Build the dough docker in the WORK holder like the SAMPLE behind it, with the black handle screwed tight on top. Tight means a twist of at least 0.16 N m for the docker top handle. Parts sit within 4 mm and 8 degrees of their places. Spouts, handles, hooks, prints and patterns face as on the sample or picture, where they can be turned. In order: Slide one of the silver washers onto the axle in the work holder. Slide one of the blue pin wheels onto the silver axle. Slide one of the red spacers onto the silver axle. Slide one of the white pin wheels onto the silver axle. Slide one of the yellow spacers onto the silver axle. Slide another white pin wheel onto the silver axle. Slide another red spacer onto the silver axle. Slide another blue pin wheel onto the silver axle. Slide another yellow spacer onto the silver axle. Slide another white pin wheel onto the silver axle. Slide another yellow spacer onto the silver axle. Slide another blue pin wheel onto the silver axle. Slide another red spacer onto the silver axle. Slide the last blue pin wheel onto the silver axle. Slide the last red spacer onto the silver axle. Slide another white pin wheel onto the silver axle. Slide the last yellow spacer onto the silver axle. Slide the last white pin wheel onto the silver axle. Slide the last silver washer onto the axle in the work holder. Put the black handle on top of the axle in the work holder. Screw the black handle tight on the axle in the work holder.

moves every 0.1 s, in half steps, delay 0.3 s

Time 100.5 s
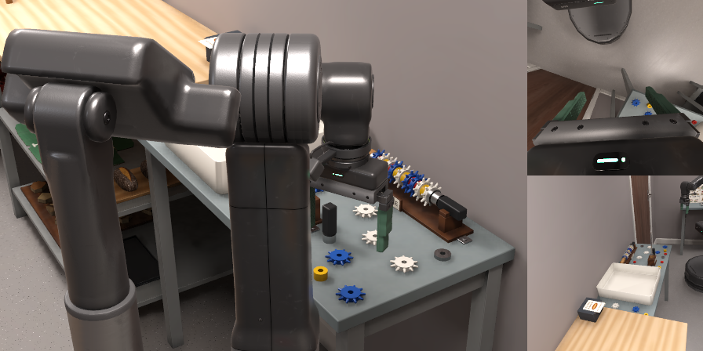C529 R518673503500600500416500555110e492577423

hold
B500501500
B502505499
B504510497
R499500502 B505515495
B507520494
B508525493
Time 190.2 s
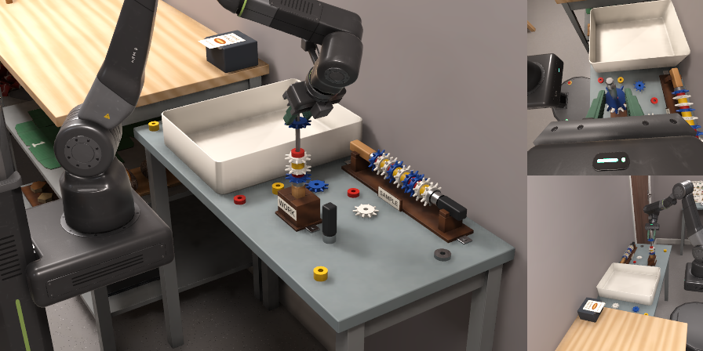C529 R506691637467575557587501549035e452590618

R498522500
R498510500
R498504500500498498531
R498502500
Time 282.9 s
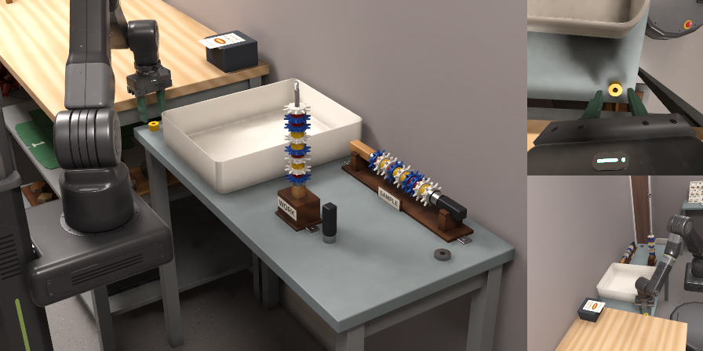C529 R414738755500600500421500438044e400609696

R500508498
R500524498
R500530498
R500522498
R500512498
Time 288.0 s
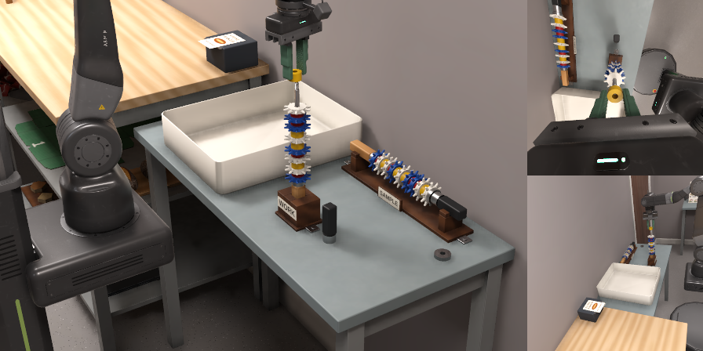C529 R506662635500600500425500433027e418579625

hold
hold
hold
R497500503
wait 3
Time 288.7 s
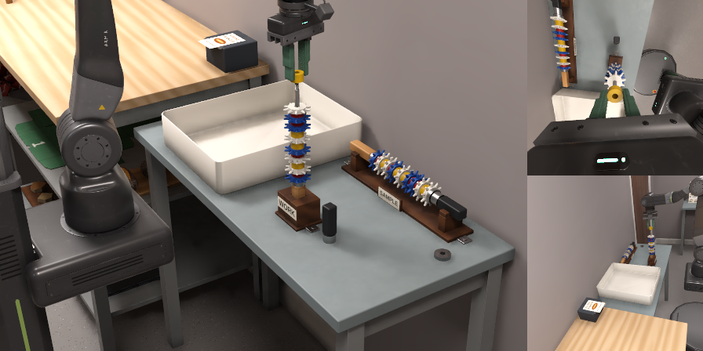C529 R506662635500600500425500433027e418579625

hold
R500502500
R500504500
R498508500
R498508500
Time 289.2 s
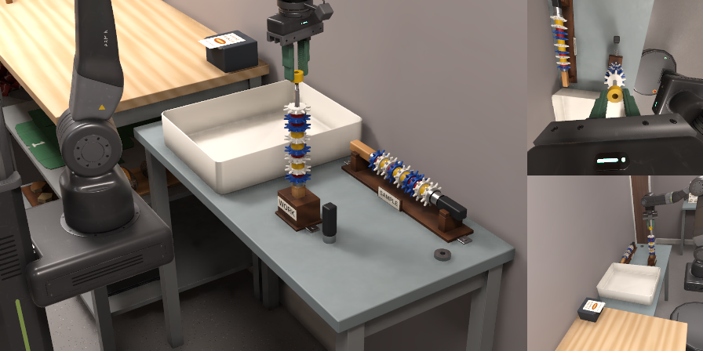C529 R506663635500600500425500433027e418579625

R498508500
R498508499
R498508499
R498508500
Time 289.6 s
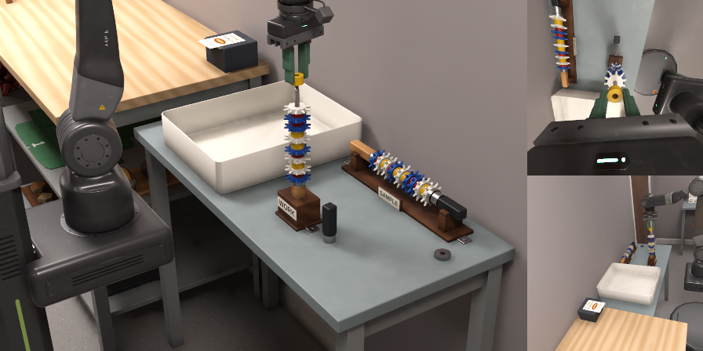C529 R506665635500600500425500433027e419579625

R500508500
R500508500
R498508500
R498506500
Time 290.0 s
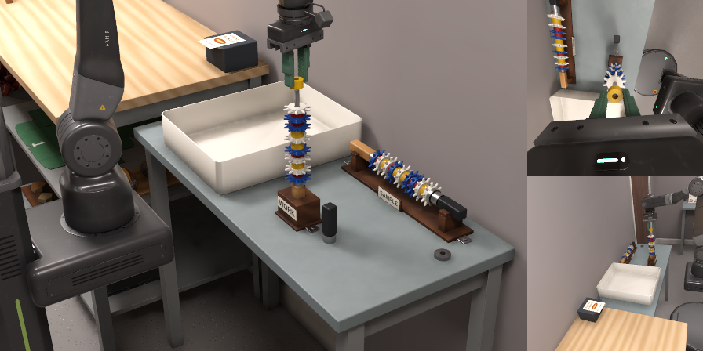C529 R506667635500600500425500433027e419579625

hold
hold
R498500500
hold
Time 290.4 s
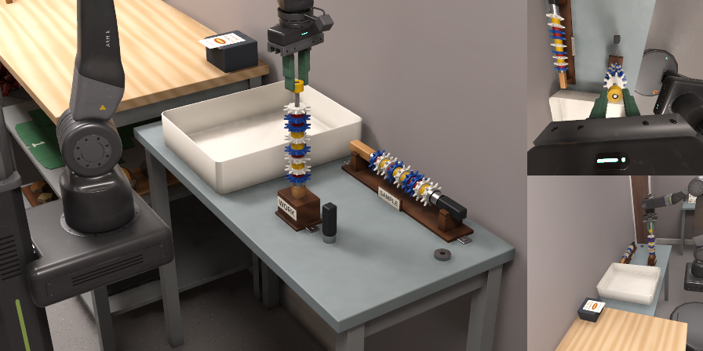C529 R507668635500600500425500433027e420579625

R498510500
R498530499
R498538499
R500532500
R498520500
R498510500
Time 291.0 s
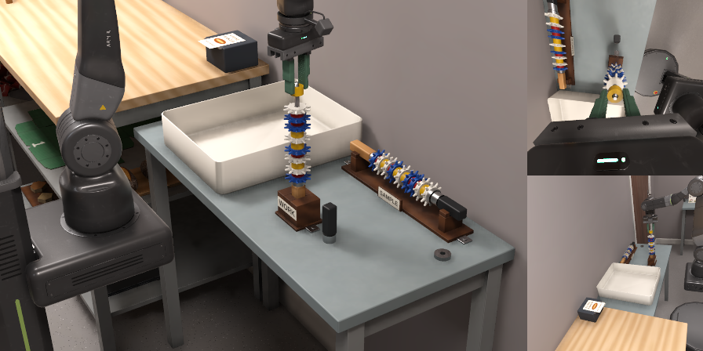C529 R506672635500600500425500433027e421579626

R498504500500500500515
R500502500
hold
hold
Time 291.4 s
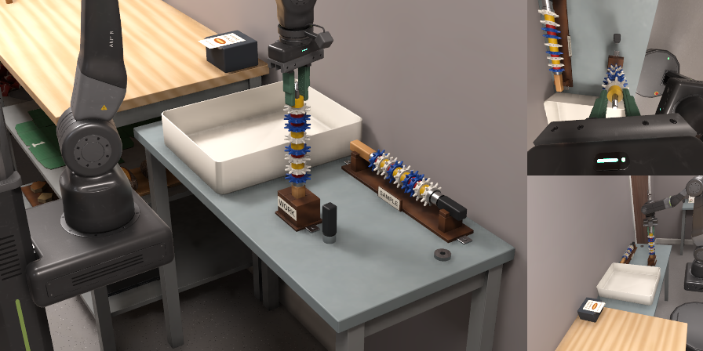C529 R506677635500600500425500433027e423579626

hold
hold
hold
hold
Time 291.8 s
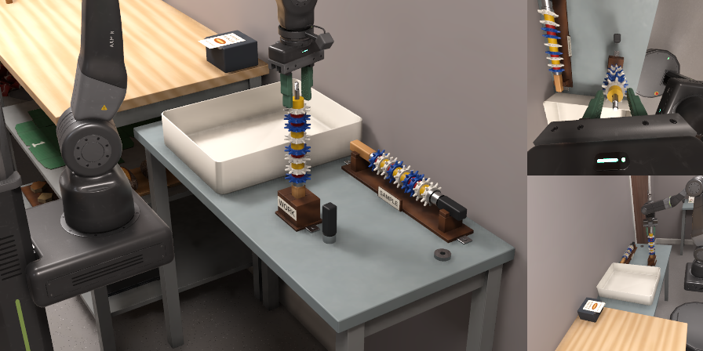C529 R507677635500600500425500433042e423580626

R487494524500500500530
R479490549
R475494574
R475502591
R475508599
R478510600
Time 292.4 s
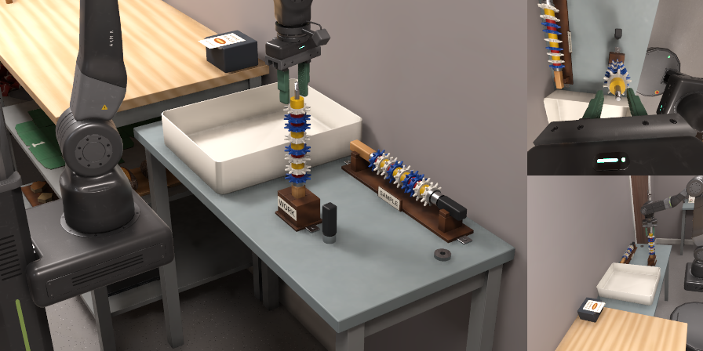C529 R504676643500600500425500434042e421579628

R480514602
R482516601
R482516601
R482518599
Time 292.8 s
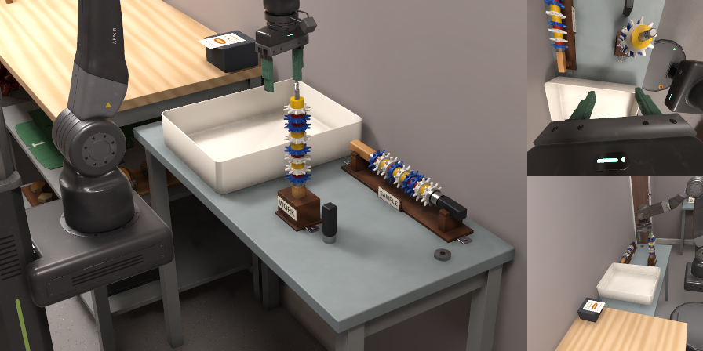C529 R499678665500600499425500434072e422580634

R484520599
R484520599
R485522598
R485522597
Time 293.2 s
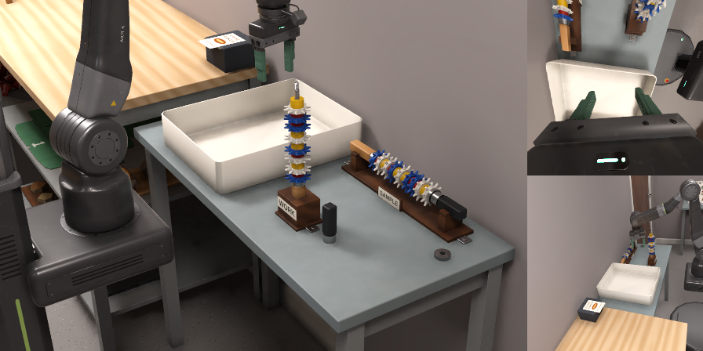C529 R495682690500600499425499433072e426583644

R485524597
R485526597
R487528596
R487530596
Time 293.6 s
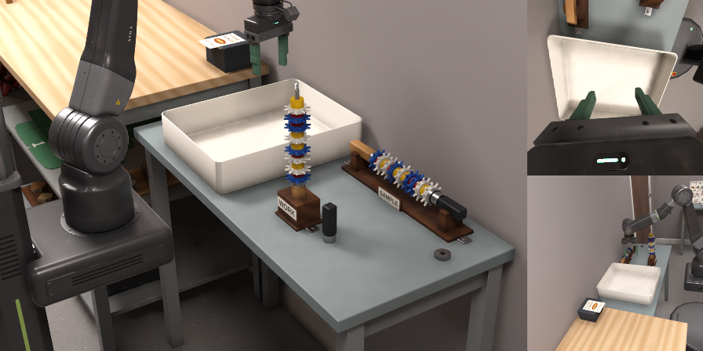C529 R493687709500600499425499434072e430588657

R487532596
R488534594
R490536591
R490538591
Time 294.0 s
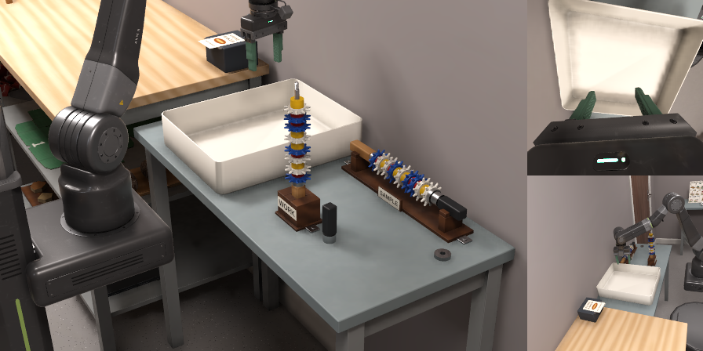C529 R490694731500600499425499434072e434597672

R490542591
R493546588
R495552586
R494556582
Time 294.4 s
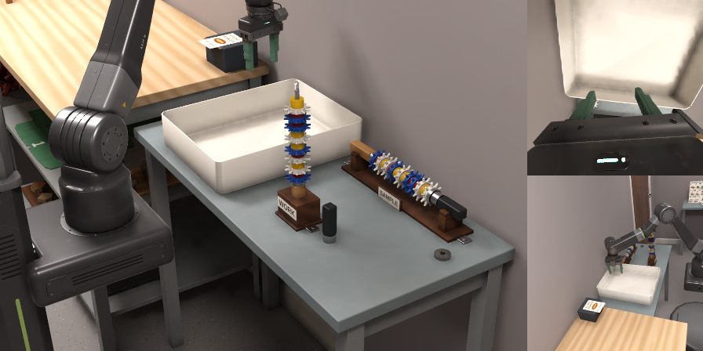C529 R488702752500600499425499433072e436609688

R495560580
R498564575
R499572568
R500576558
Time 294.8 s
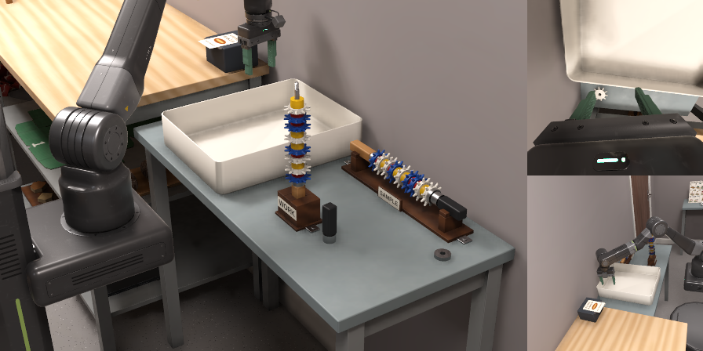C529 R487715772500600499425499434072e438626702

R500574541
R500566527
R500546515
R499528504
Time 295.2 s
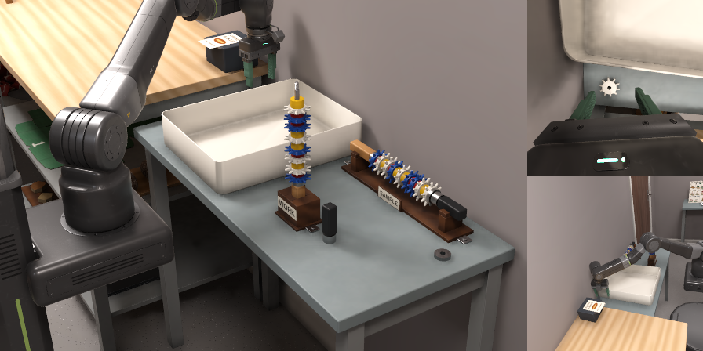C529 R487733787500600499425499433072e440646713

R500514498
R500508498
hold
hold
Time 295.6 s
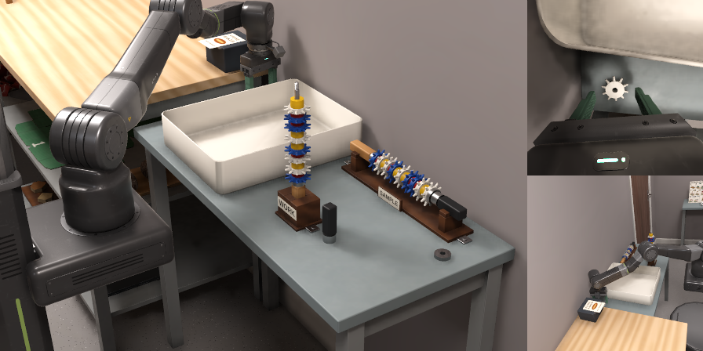C529 R487741790500600500425500433072e440653715

hold
hold
hold
R501496496
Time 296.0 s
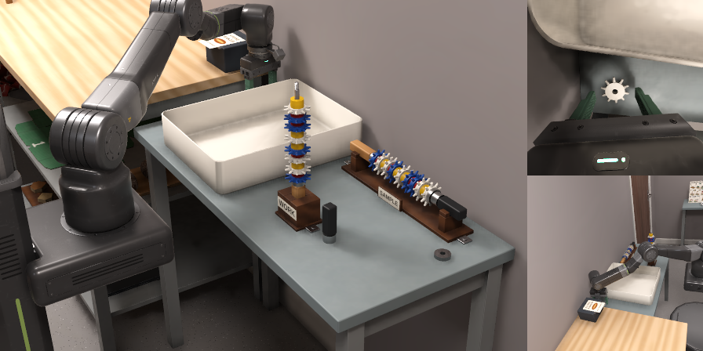C529 R487742790500600500425500433072e440653715

R500496494
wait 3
R500510498500502500500
R500520498
R500520498500502500500
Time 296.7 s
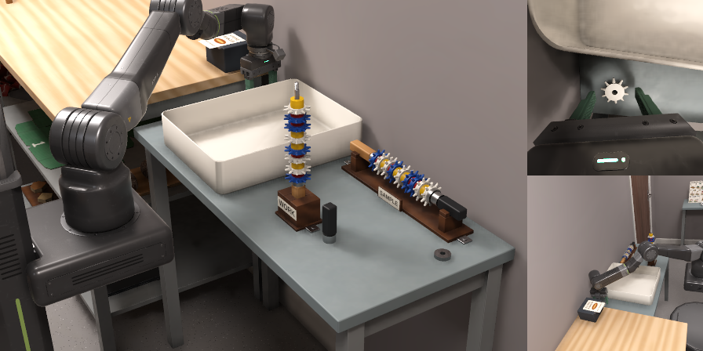C529 R488741789500600500425500433072e440652715

R500510498
R498504499
hold
R499498496
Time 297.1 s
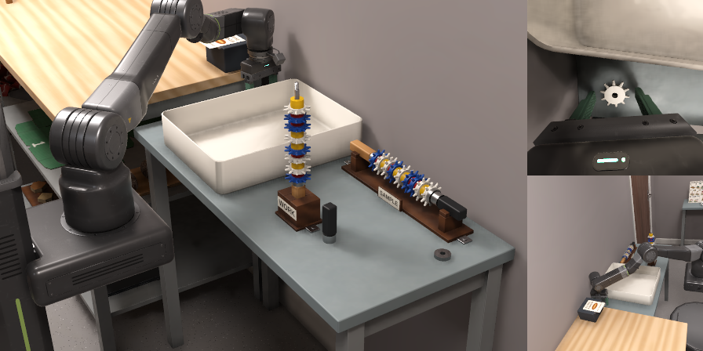C529 R488745789500600500424500435072e440655716

R499498496500500500475
hold
R500498498
hold
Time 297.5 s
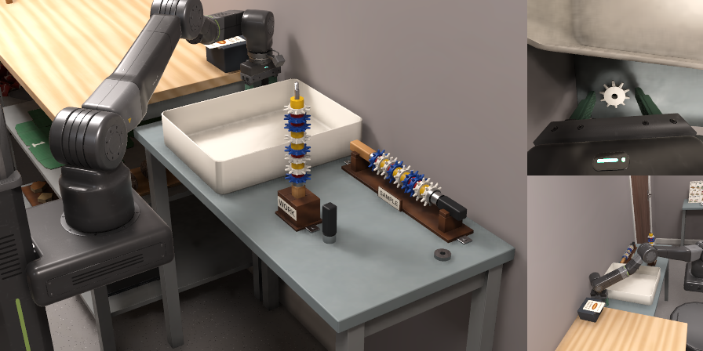C529 R488746789500600500424500435072e440655716

hold
hold
hold
R500496498502500500490
hold
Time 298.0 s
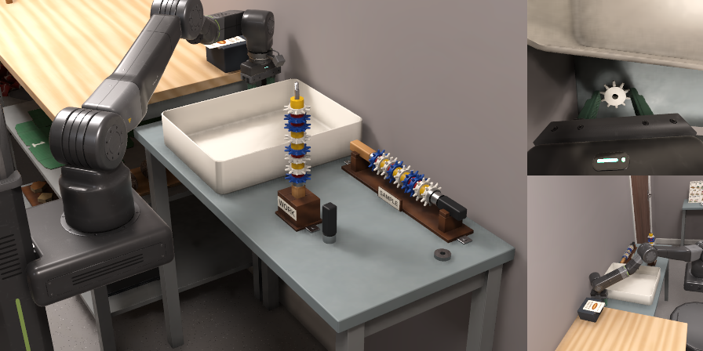C529 R488746789500600500424499435054e440655716

hold
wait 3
R499470496
R498440492
R498412484
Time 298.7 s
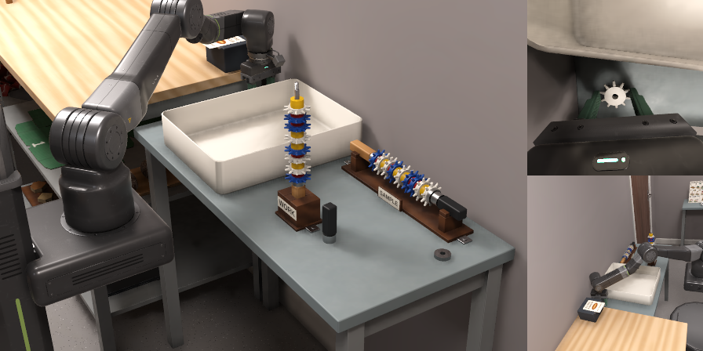C529 R488746789500600500424500435054e440654716

R499402471500502500500
R499402453
R499410438498502500500
R501420423498504500500
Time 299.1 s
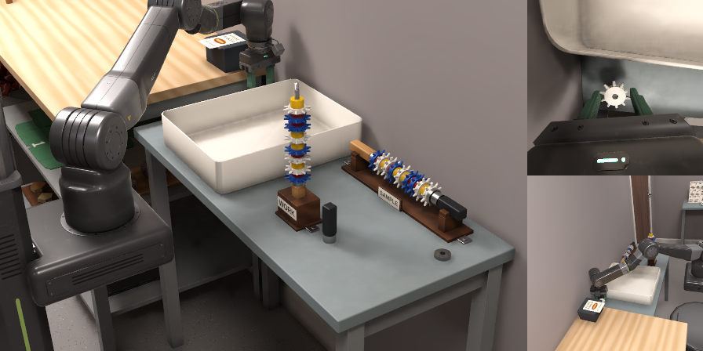C529 R487729786500600501424500435054e439642711

R503428415
R504434408500504500500
R506438408
R510440407498502500500
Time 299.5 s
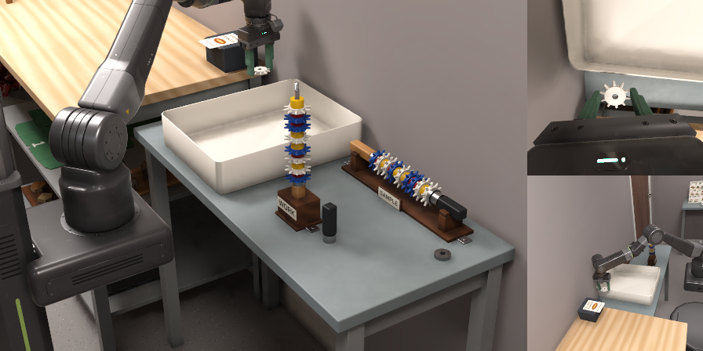C529 R487713773500600500423500437054e437621699

R512442406498502500500
R512442406
R511442404500502500500
R513446404498504499500
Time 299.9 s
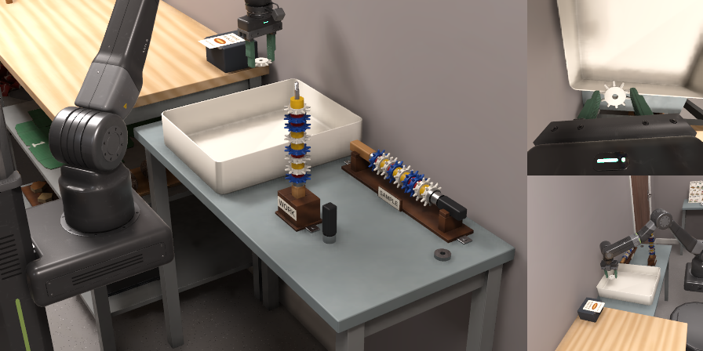C529 R489700753500600500421500438054e435605683

R515448403
R515450403500502500500
R516450401500504500500
R516454399
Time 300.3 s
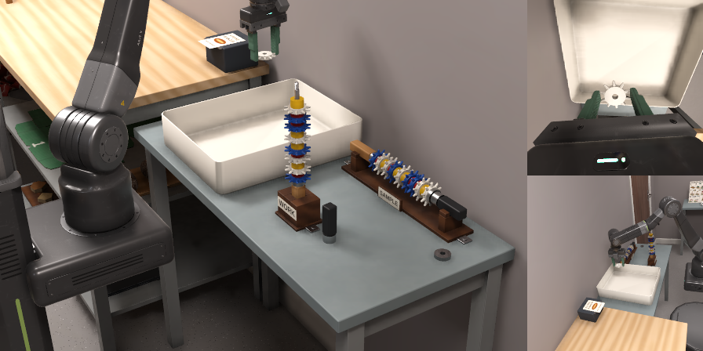C529 R492688732501600500420500440054e432593667

R516458399498502500500
R516460399498504500500
R516462399500504500500
R517464397500504500500
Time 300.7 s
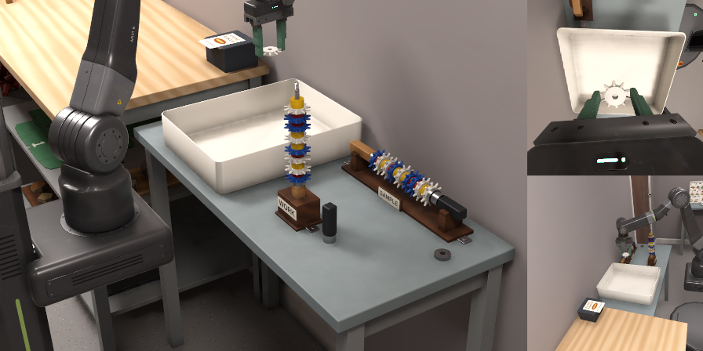C529 R495678710501600500419500441054e428586652

R517468395500504500500
R515472395498504500500
R515474395498504500500
R517476395500504498500
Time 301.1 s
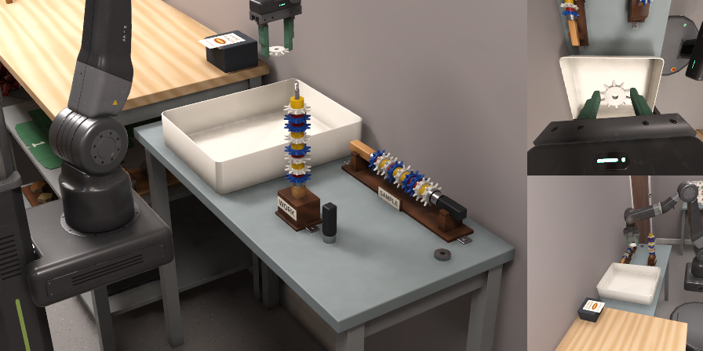C529 R499669685500600500417500444054e424581639

R515480393500504498500
R515484393498504500500
R515488395498506500500
R516494405
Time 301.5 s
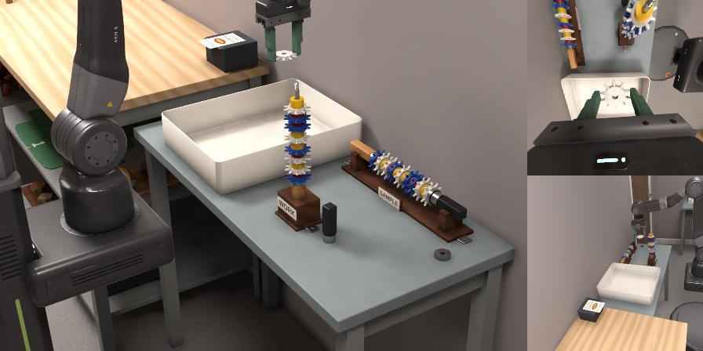C529 R502664665501600500416501446054e419579630

R513498419500504500500
R510502440
R505504462
R501504481
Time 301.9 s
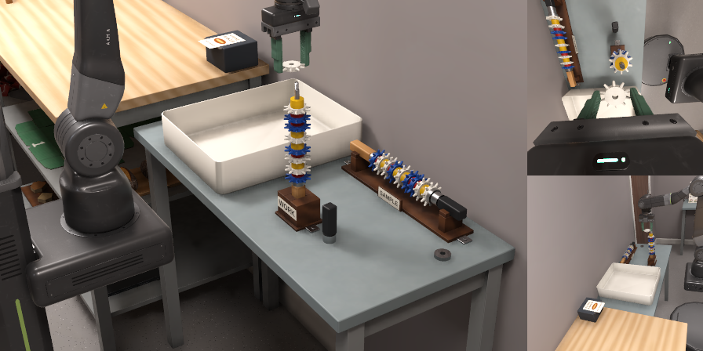C529 R506663641500600500414500450054e418579626

R500504492
hold
R498500500500502500500
hold
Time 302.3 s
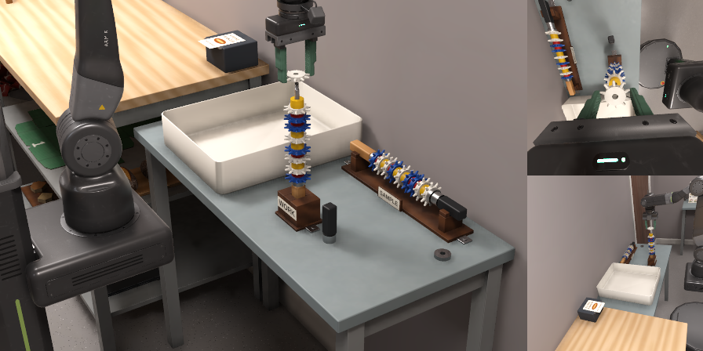C529 R506663635500600500413500450054e418579625

hold
hold
hold
R499500502
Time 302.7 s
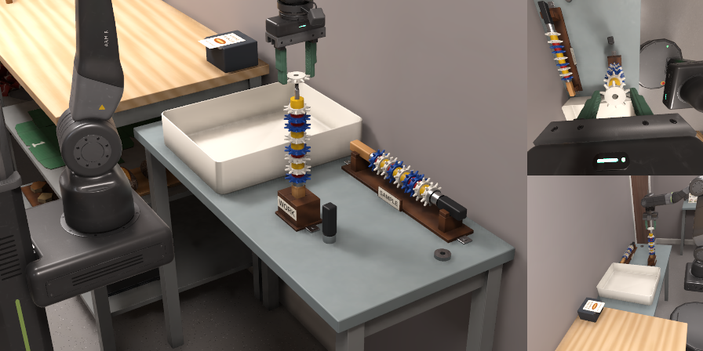C529 R506664635500600500413500451054e418579625

hold
hold
R498500500
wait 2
R500500500
R500502498
R500504498
R500506498
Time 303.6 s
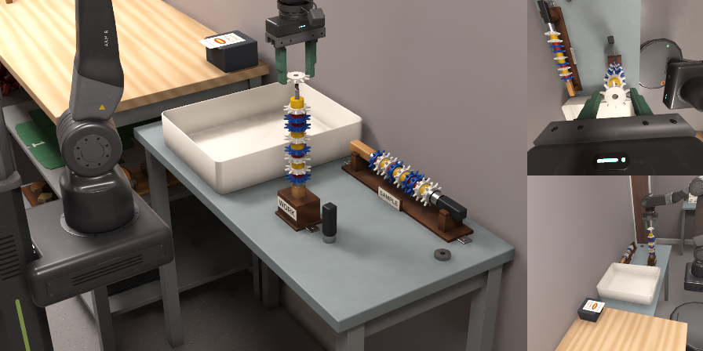C529 R507664635500600500413500451054e418579625

R498508500
R498510500
R500508500
R500508500
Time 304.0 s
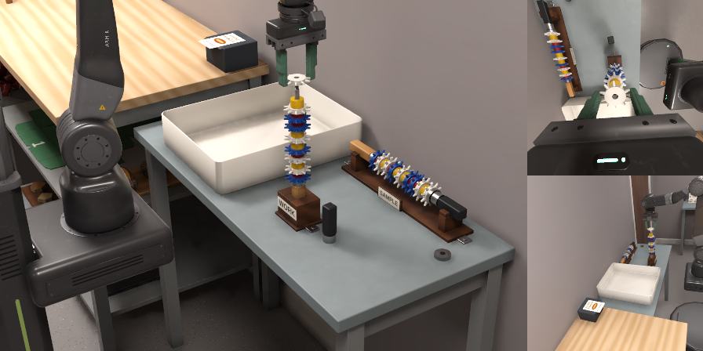C529 R507666635500600500413500451054e419579625

R498508500
R498508500
R498508500
R498508500
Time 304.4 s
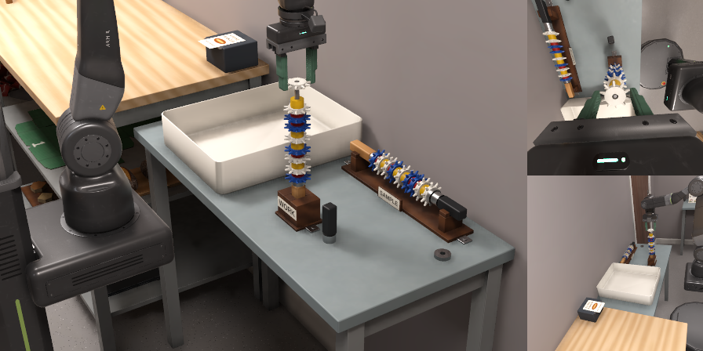C529 R507668635500600500413500451054e420579625

R498506500
hold
hold
hold
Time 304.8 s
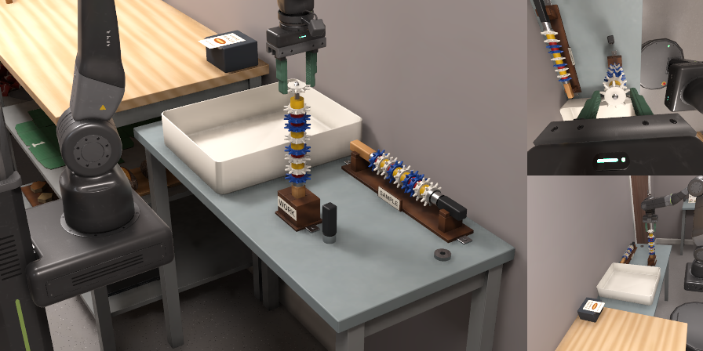C529 R507670635500600500413500451054e420579625

R500510498
R500520498
R498518500
R498512500
R498508500
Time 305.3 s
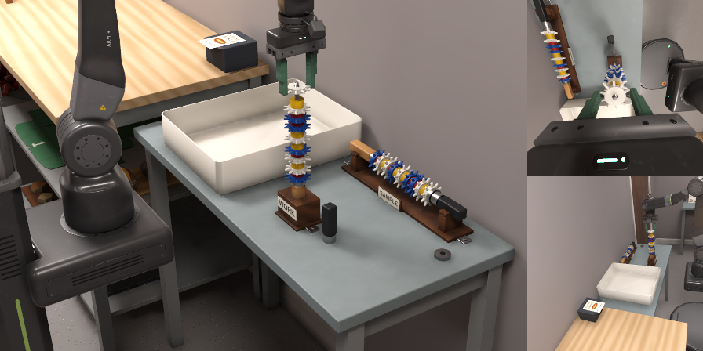C529 R507671635500600500413500451054e421579626

R498504500500500500512
hold
hold
hold
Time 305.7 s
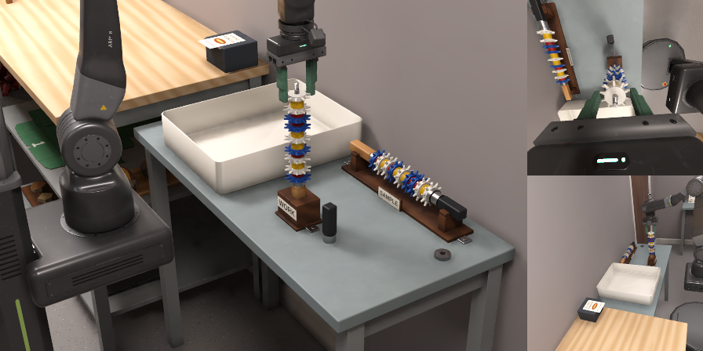C529 R507674635500600500413500451054e422579626

hold
hold
hold
hold
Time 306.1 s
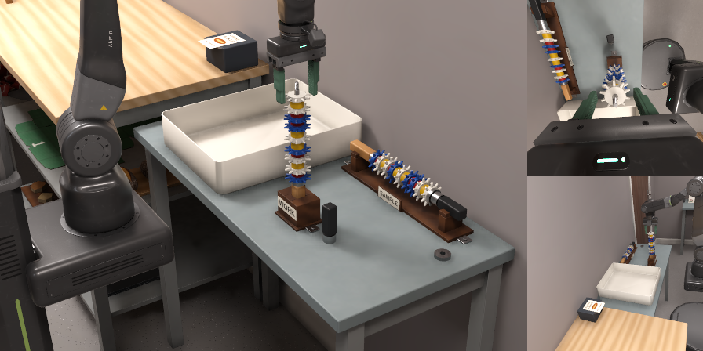C529 R507674635500600500413500451066e422579626

R499478502
R502456501
R516450484500502500500
R536460462500504500500
R554486445500508500500
R565512438500510500484
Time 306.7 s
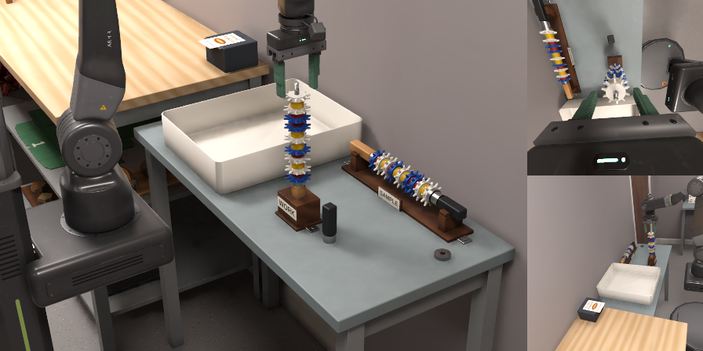C529 R507668635500600500413500451066e421579625

R567536438500510500500
R566550442500510500500
R561558448500508500500
R560564452498508499500
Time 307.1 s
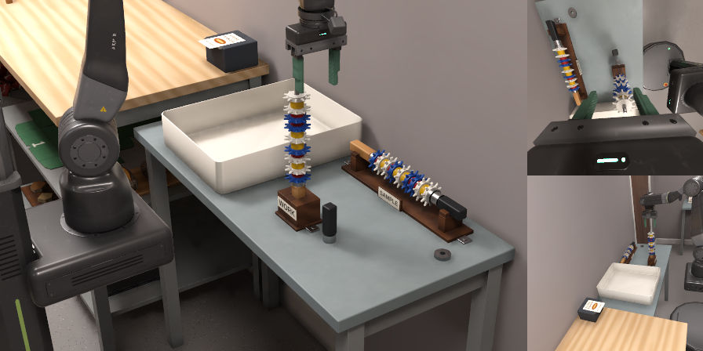C529 R522668621500600501410500457066e433582624

R557568457498508499500
R556570461500508498500
R557572463500508498500
R555574466500508498500
